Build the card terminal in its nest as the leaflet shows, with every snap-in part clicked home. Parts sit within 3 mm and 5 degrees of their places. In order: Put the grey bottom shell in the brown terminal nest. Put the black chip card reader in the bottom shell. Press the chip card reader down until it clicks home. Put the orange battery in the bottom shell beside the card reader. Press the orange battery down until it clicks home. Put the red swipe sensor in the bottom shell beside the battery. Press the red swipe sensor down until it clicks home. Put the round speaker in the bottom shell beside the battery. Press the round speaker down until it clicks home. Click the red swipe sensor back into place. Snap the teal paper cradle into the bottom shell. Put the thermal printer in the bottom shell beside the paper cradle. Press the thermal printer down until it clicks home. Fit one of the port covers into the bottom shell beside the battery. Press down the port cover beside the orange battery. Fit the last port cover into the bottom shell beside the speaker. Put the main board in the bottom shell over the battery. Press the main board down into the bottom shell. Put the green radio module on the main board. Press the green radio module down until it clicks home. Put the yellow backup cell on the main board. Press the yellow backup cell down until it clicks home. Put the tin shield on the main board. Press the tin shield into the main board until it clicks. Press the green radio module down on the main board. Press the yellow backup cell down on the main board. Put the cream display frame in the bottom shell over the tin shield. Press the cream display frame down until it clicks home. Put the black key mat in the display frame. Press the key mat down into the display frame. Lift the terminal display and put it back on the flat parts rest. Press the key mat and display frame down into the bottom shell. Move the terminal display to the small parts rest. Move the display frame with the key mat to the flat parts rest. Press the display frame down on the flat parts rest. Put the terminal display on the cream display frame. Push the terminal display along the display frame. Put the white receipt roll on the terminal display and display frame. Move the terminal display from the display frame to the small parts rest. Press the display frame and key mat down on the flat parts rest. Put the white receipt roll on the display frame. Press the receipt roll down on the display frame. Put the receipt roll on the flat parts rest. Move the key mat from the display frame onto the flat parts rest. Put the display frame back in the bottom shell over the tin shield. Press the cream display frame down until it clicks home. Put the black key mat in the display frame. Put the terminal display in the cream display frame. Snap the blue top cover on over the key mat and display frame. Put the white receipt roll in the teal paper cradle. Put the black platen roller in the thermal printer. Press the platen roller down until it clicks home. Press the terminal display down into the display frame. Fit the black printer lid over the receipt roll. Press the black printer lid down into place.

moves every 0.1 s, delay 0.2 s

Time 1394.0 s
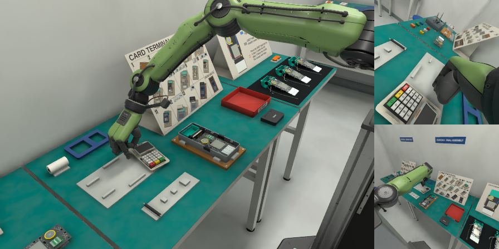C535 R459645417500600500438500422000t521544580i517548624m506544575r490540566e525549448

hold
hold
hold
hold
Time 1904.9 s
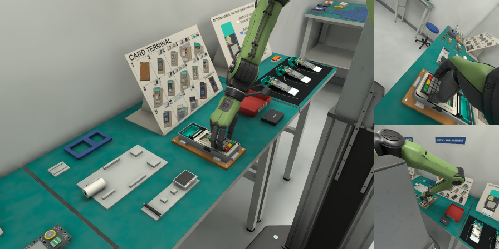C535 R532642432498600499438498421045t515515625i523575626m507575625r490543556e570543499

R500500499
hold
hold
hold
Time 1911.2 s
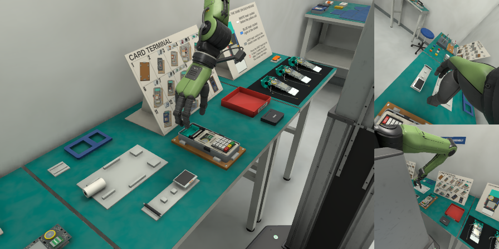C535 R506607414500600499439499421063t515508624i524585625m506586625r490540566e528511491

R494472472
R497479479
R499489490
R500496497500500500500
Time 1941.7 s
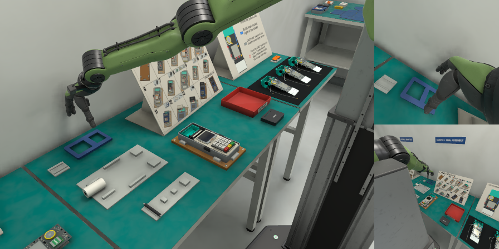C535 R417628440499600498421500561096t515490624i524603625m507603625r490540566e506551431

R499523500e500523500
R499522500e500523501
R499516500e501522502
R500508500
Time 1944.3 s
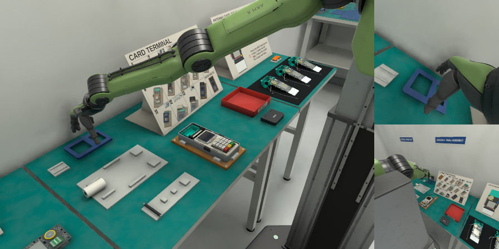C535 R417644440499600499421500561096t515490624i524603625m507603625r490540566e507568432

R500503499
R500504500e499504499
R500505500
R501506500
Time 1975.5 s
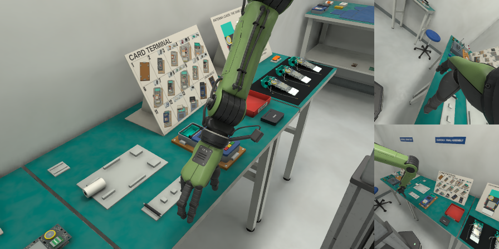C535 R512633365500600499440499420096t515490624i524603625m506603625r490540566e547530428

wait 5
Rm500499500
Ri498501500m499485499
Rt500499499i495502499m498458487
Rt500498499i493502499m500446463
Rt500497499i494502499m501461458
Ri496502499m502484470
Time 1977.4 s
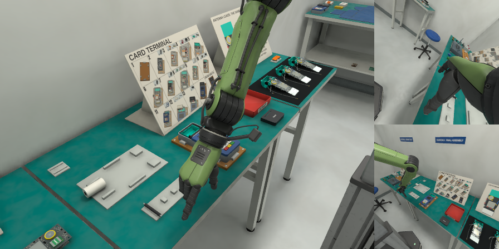C535 R510634366500600499440499420069t515489623i515604624m506543574r490540566e546530428

R460495524501501500500t499509502i500492502m500500499r500500499
R460492522501502500500t499506500i500494500m500501500r500501500
R460490521i500497499
R459487520500502500500i500500499
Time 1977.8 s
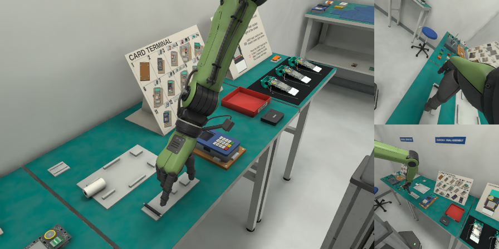C535 R496633376501600499439500421060t515496625i515598626m506543574r490540566e534524427

R459484518t500501500
R458482516t500505501i500494501m500499499r500499499
R459480514501502500500t500503500i500497500m500499500r500499500
R460478512t500504500i500496500
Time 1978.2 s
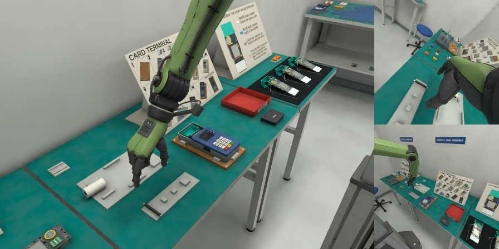C535 R478627384502600499437500422055t515500624i515594625m506544574r490541566e523518424

R462477511500502501500t500510500i500491500m500500497r500501498
R462476510t500499500i500501500m500501500r500501500
R463473509m500500501r500500501
R463471507500501500500
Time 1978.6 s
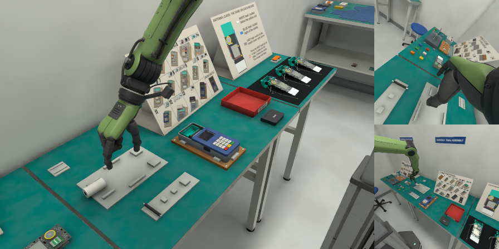C535 R461618389501600500435501424044t515506625i515587626m506543573r490540565e514511419

R464470504500502500500
R468472502
R476477501500501501500
R485485501
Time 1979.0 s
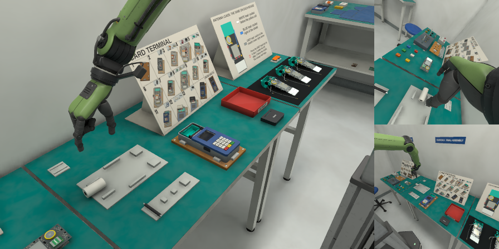C535 R446606391501600499434500425049t515503625i515591626m506543574r490540566e506505414

R493492501
hold
hold
hold
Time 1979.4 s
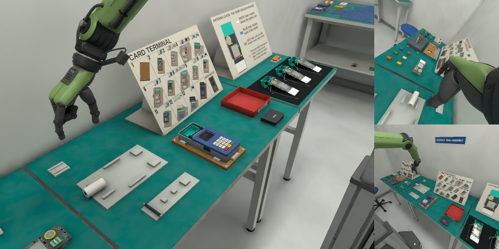C535 R439600392500600499433500426049t515503625i515591626m506543574r490540566e503502412

R500502499
R501506499e499505499
R500512500e499511499
R500518500e499517499
R500524500e500522500
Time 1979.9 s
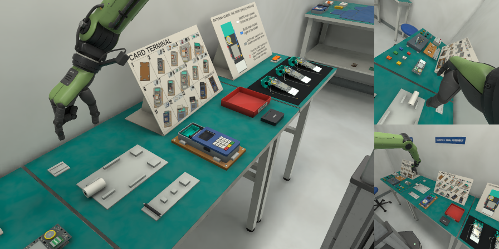C535 R439601391500600499433499426049t515503625i515591626m506543574r490540566e503503412

R500528500e501524501
R499529500e502525502
R499526500e501524501
R499525500e500523500
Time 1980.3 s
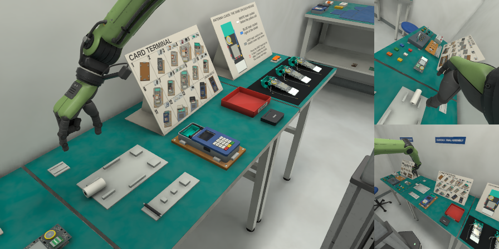C535 R439610392500600499433500426049t515503625i515591626m506543574r490540566e503511412

R498524500e499522500
R498525500e500523500
R498526500e500523500
R499526500e500523500
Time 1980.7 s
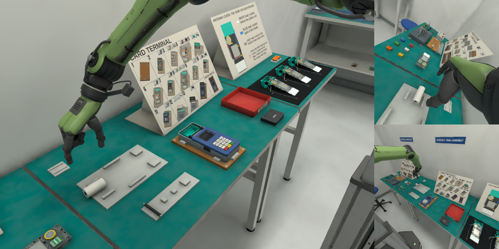C535 R439620392499600500433499426049t515503625i515591626m506543574r490540566e504522412

R499525499e500523500
R498525499e500523500
R498524500e499522499
R498521500e498521498
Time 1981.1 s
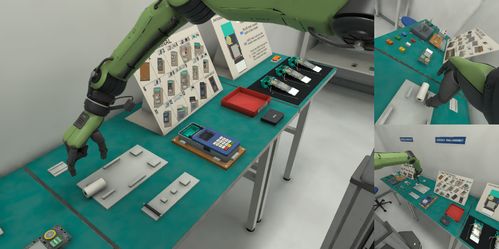C535 R439630392499600500432499426049t515503625i515591626m506543574r490540566e504532412

R499514500e498516498
R499507500500500499500
hold
hold
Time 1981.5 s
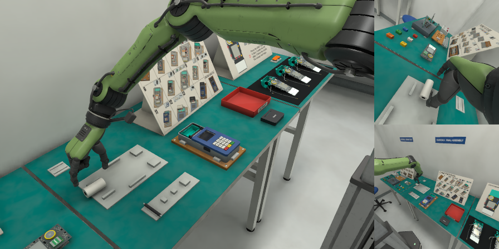C535 R439639392500600499433499426049t515503625i515591626m506543574r490540566e503540412

hold
R501500500
hold
hold
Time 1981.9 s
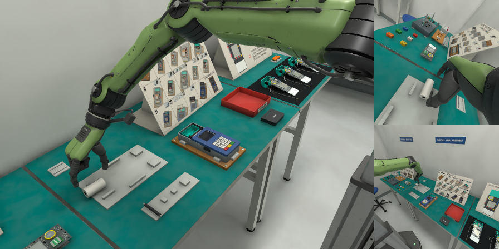C535 R439639392501600499433500426049t515503625i515591626m506543574r490540566e503541411

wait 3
R501501497
R502502495
R502502496
hold
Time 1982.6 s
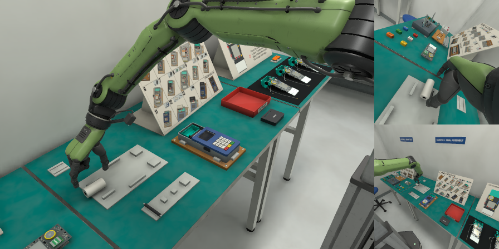C535 R439639391501600499433500426049t515503625i515591626m506543574r490540566e503541411

R501500499
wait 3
R500500500
R500501500
R500503500
R500503500
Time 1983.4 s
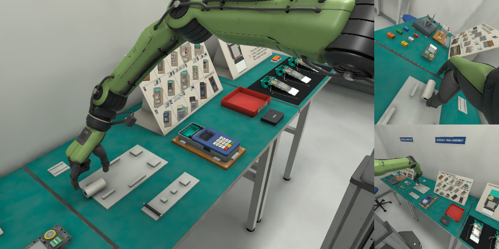C535 R439640390501600499433500426049t515503625i515591626m506543574r490540566e503541411

R500503500
R500504500
R501505499
R500505500e500505500
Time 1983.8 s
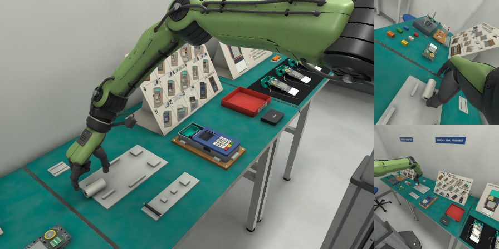C535 R439641390501600499433500426049t515503625i515591626m506543574r490540566e503542411

R500505500
R500505500
R500504499
R500504499
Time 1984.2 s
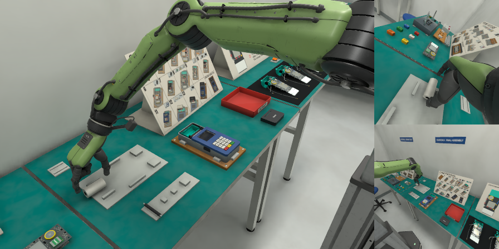C535 R439643390501600499433500426049t515503625i515591626m506543574r490540566e503544411

R500505500
R500505500
R500504500
R501503500
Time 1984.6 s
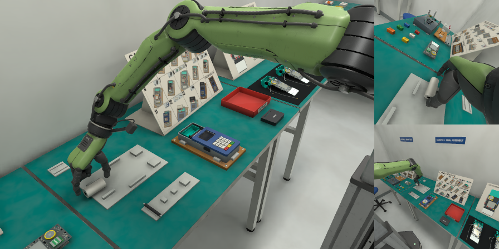C535 R439645390501600499433500426049t515503625i515591626m506543574r490540566e503546411

R501502500
R500502500
R500502500
hold
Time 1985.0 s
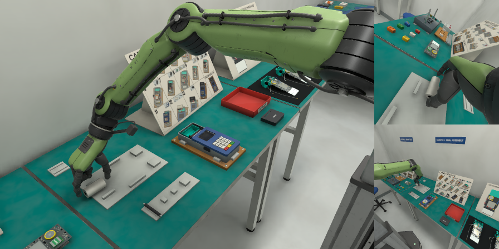C535 R439646390501600499433500426049t515503625i515591626m506543574r490540566e503548411

hold
Rt500499500i500501500
Rt500507500i500492500
Rt500510500i500490500
Rt500510500i500490500
Rt500499500i500500499
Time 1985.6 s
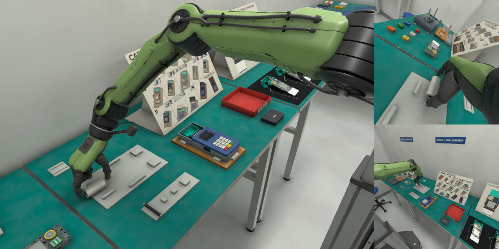C535 R439647390501600499433500426047t515504625i515589626m506543574r490540566e503548411

Rt500504499i500495499m500500499r500500499
Rt501510499i501489499m500500497r500500497
Rt501515499i501485499
Rt501513499i501487499m500500497r500500497
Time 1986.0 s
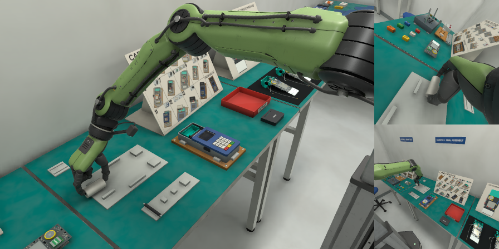C535 R439647390501600499433500426035t515512624i515581625m506543574r490540566e503548411

Rt501516498i501485498m500500497r500500497
Rm500500497r500500497
Rm500500497r500500497
Rt500515498m500500497r500501497
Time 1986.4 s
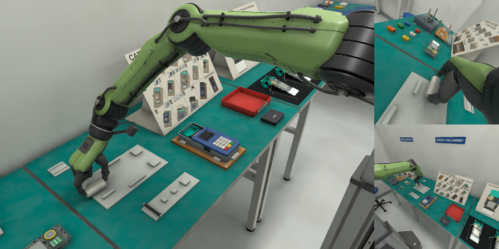C535 R439647390501600499433500426033t515513624i515579625m506543569r490540561e503548411

hold
Rm500500497r500501498
hold
Rm500501498r500501498
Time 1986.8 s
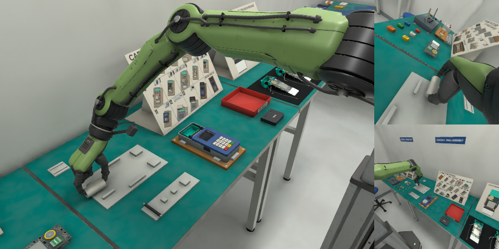C535 R439647390501600499433500426033t515513624i515579625m506543566r490541558e503548411

hold
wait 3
R500497500
R500492500e500493500
R500486499e500487500
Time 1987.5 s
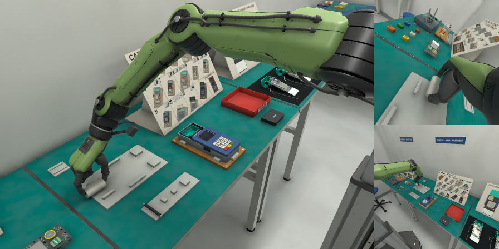C535 R439647390501600499433500426034t515513624i515579625m506544564r490542556e503548411

R501486499e500486500
R501491499
hold
hold
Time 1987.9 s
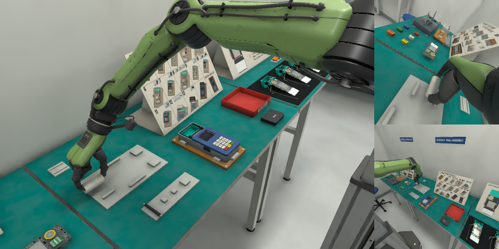C535 R439642390501600499433500426034t515513624i515579625m506544564r490542556e503544411

hold
R500499500
hold
hold
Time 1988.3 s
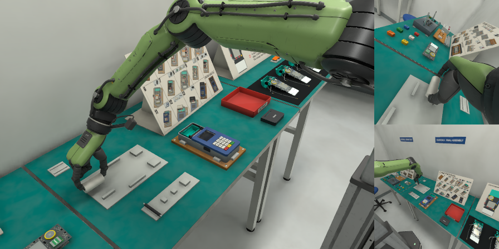C535 R439642390501600499433500426034t515513624i515579625m506544564r490542556e503543411

hold
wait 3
R501497500e501497501
R501492500e501492501
R501484500e501485500
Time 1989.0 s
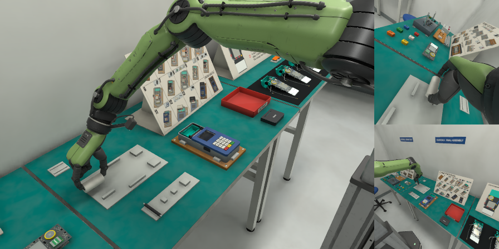C535 R439642390501600499433500426034t515513624i515579625m506544564r490542556e503543411

R501477499e500479500
R500472499e499475499
R501470500e498475498
R501471500e499476499
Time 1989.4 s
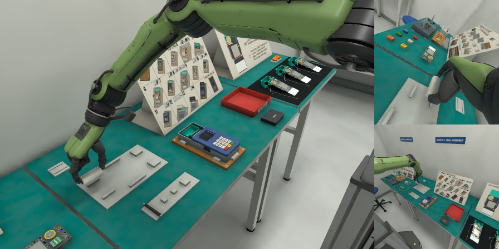C535 R439635390501600499433500426034t515513624i515579625m506544564r490542556e503537411

R502475500e500477500
R502475500e500477500
R502474500e500477500
R502474500e500477500
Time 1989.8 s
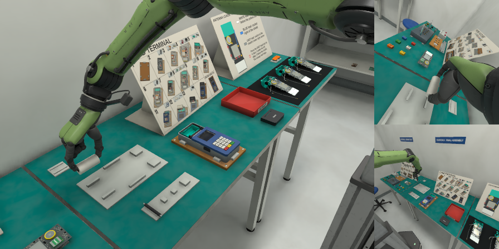C535 R439624390502600499433500426034t515513624i515579625m506544564r490542556e503527411

R502475499e500477500
R502477499e501478501
R502482500e502480502
R502489500
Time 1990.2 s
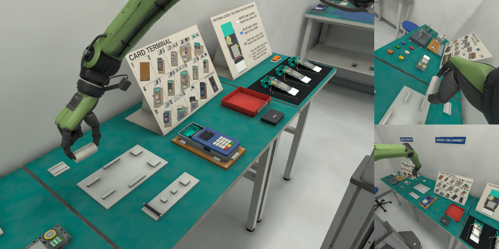C535 R439614390501600499433500426034t515513624i515579625m506544564r490542556e503517411

hold
hold
hold
hold
